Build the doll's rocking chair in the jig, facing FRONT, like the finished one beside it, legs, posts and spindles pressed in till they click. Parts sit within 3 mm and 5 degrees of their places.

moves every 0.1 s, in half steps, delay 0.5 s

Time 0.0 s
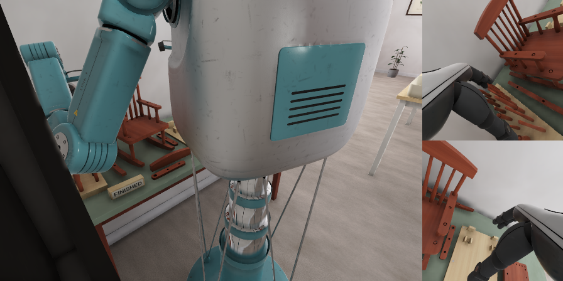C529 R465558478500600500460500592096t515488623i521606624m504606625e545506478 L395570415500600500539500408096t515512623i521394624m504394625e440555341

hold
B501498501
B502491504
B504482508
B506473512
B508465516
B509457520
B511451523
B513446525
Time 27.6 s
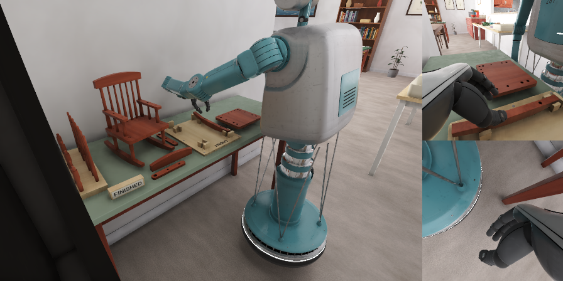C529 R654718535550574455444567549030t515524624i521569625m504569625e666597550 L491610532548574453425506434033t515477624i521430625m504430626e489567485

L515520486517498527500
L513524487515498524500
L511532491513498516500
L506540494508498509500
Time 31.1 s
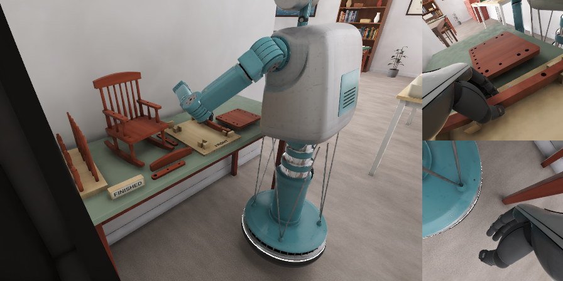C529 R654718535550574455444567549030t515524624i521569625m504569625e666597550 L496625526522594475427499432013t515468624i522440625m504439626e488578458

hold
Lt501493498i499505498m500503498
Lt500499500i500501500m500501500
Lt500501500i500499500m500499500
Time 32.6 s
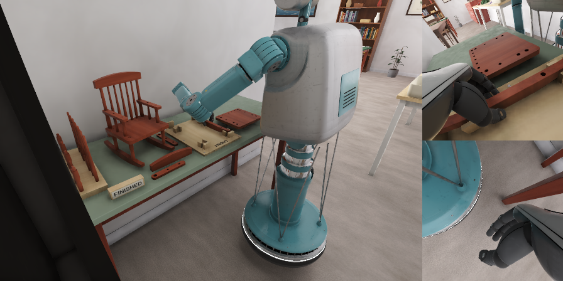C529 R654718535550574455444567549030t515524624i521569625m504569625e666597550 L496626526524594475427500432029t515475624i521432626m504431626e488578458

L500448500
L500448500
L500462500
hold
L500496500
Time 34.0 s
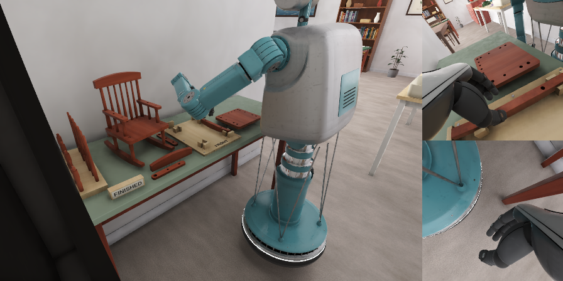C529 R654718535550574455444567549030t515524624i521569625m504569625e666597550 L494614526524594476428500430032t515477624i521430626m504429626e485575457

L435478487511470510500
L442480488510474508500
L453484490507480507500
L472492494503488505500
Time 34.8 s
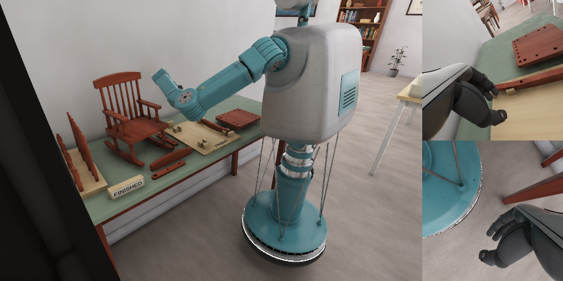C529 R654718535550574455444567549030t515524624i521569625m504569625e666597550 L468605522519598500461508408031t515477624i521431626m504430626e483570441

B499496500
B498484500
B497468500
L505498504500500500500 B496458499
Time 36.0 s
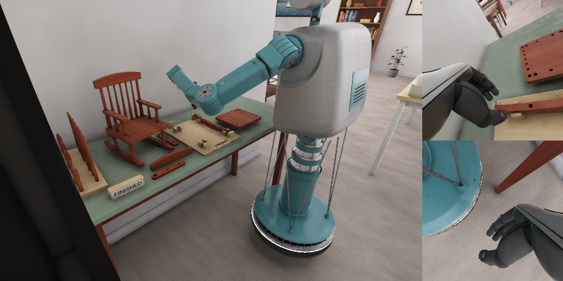C529 R671718548550574455444567549030t515524624i521569625m504569625e682597562 L482604535517599503466508406031t515477624i521431626m504430626e499569452

hold
L478502495502490503500
L457506492504480507500
L439508487507472510500
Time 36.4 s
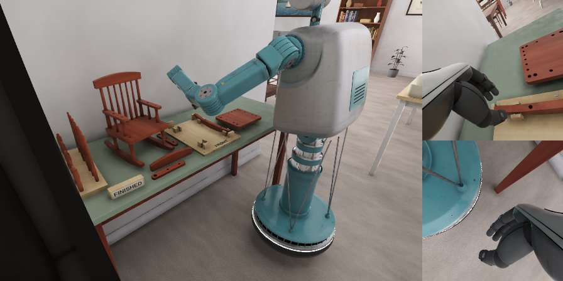C529 R671718548550574455444567549030t515524624i521569625m504569625e683597563 L482604534517599503466509406031t515477624i521431626m504430626e500569452

L431510485508468512500
L426510486509466513500
L426510486507464515500
L427510487507464515500
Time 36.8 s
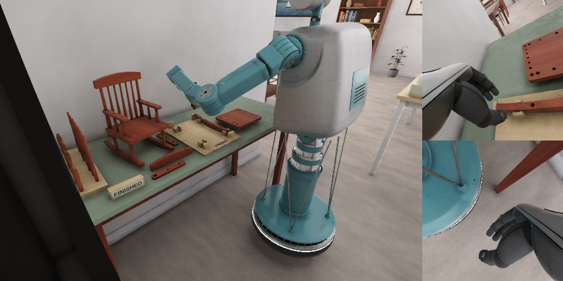C529 R671718548550574455444567549030t515524624i521569625m504569625e683597563 L479604534515599505470509405031t515477624i521431626m504430626e500569452

L429510489507466515500
L429508489505466516500
L430510488503464515500
L430510488503464515500
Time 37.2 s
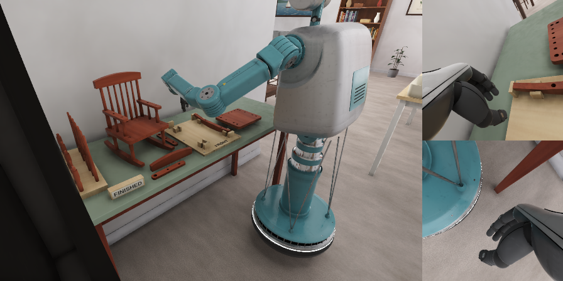C529 R671718548550574455444567549030t515524624i521569625m504569625e683597563 L464607532505599513492513401031t515477624i521431626m504430626e501569448

L429510489503464515500
L430508491501466516500
L430510491498466516500
L430510491498464516500
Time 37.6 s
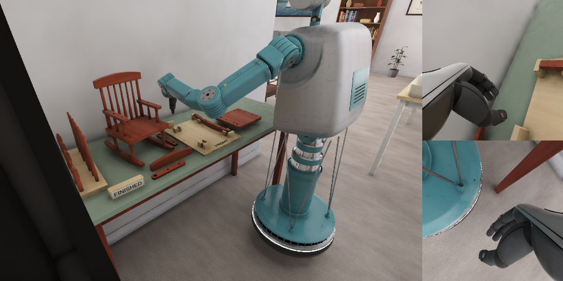C529 R671718548550574455444567549030t515524624i521569625m504569625e683597563 L448608529491598516515517403031t515477624i521431626m504430626e501569446

L430510491498464516500
L430510491498464516500
L432510491497466514500
L443508496496470512500
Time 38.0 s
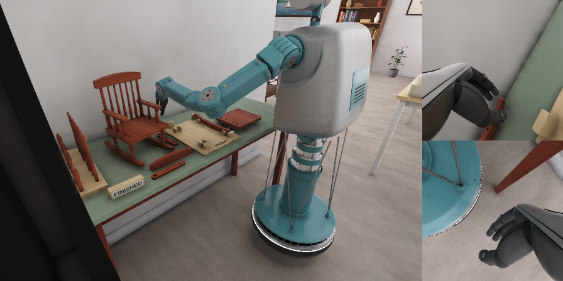C529 R671718548550574455444567549030t515524624i521569625m504569625e683597563 L432610527477596513538521410031t515477624i521431626m504430626e501570448

L457506497497478509500
L476502499497488507500
hold
hold
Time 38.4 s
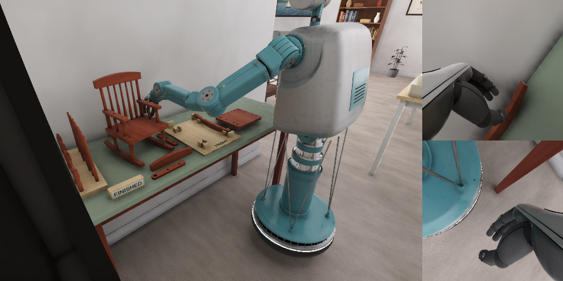C529 R671718548550574455444567549030t515524624i521569625m504569625e683597563 L417612525465594505557525422031t515477624i521431626m504430626e501572455

L500500500
hold
L500512500
L500530500
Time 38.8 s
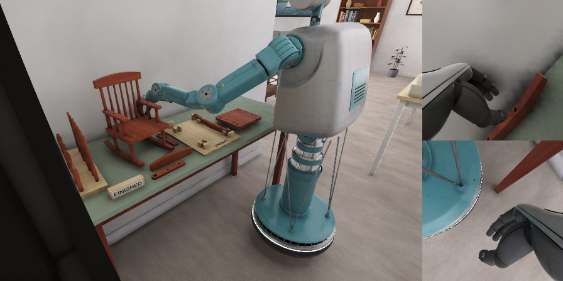C529 R671718548550574455444567549030t515524624i521569625m504569625e683597563 L409613524460592498566527429031t515477624i521431626m504430626e500572463

L500546500500498500500
L500550500
L500550500
L500548500
L500536500501500502500
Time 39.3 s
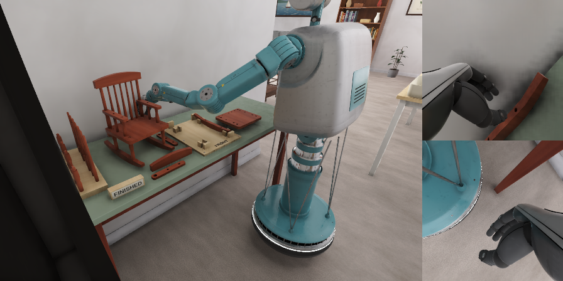C529 R671718548550574455444567549030t515524624i521569625m504569625e683597563 L409614524460591498565527429031t515477624i521431626m504430626e500572463

L500518500
hold
hold
Lt500496501i500506500m500506500
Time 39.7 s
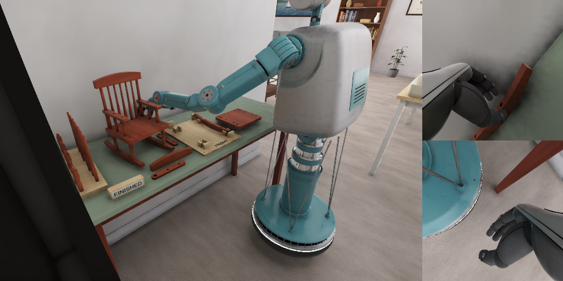C529 R671718548550574455444567549030t515524624i521569625m504569625e683597563 L409624524460592497566527430031t515477624i521431626m504430626e502574467

hold
Lt500495500i500506500m500506500
Lt500494500i500506500m500506500
Lt500494500i500506500m500506500
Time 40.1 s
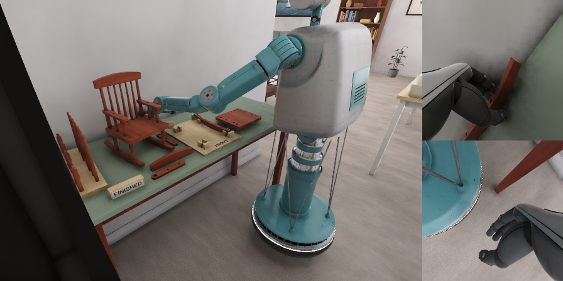C529 R671718548550574455444567549030t515524624i521569625m504569625e683597563 L409629524459591498566528430031t515476624i521431626m504430626e502575469

Lt500499500i500506500m500501500
Lt500497499i500502499m500502499
Lt501487496i499507497m500505497
Lt502477492i499512495m501509496
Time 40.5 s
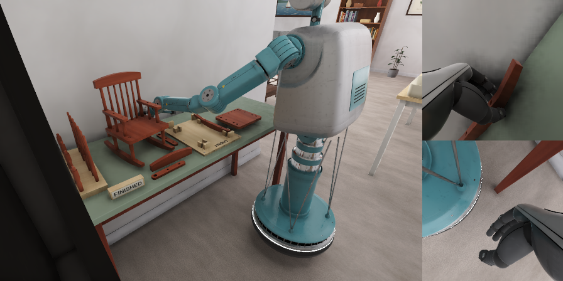C529 R671718548550574455444567549030t515524624i521569625m504569625e683597563 L409629524459591498566528430020t515472625i521437626m504437626e502575469

Lt503471489i499517493m501510496
hold
Lt503474490
Lm500510496
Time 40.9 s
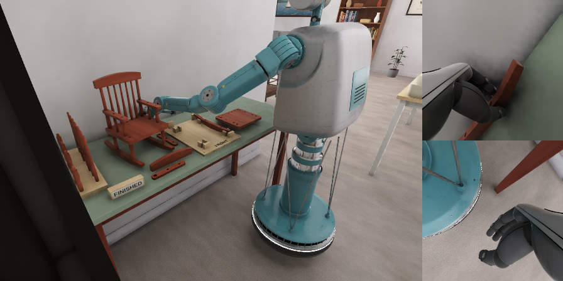C529 R671718548550574455444567549030t515524624i521569625m504569625e683597563 L409629524459591498566528430016t515471625i522441626m504439626e502575469

hold
hold
L502478503500498500500
L509454506499496498500
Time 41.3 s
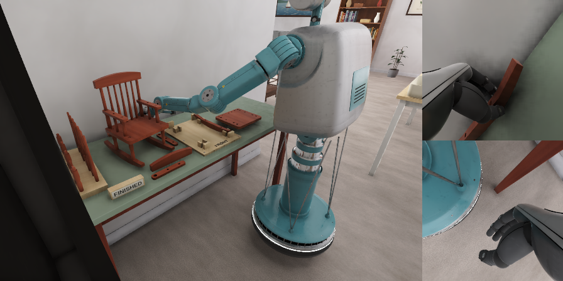C529 R671718548550574455444567549030t515524624i521569625m504569625e683597563 L409629524459591498566528430013t515468624i523442625m504439625e502575469

L530434514499492498500
L553426523500490500500
L568426528500490500500
L577428531500492500500
L582432535500494500500
L583436537499494498500
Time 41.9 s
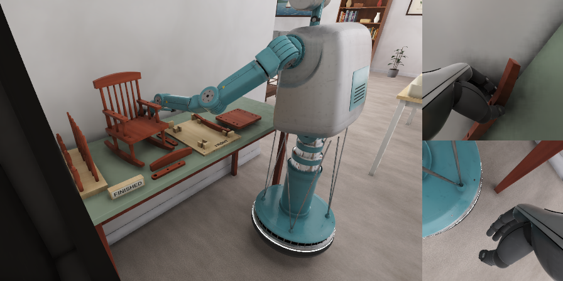C529 R671718548550574455444567549030t515524624i521569625m504569625e683597563 L410624524460591497567527431013t515468624i523442625m504440626e502575467

L585438536499494498500
L588440536499492498500
L589446535499484498500
L588452533499476498500
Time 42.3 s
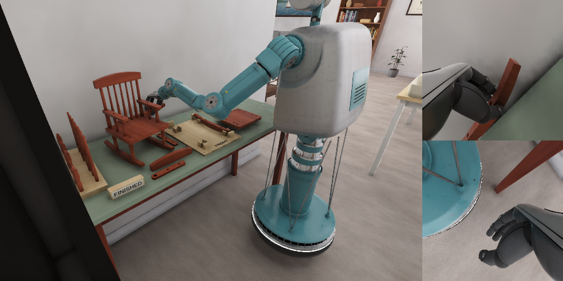C529 R671718548550574455444567549030t515524624i521569625m504569625e683597563 L423609529460591495571528436013t515468624i523442625m504440626e506580462

L575466523498468497500
L558484512498464497500
L539498506496462498500
L527508501496462498500e510498546
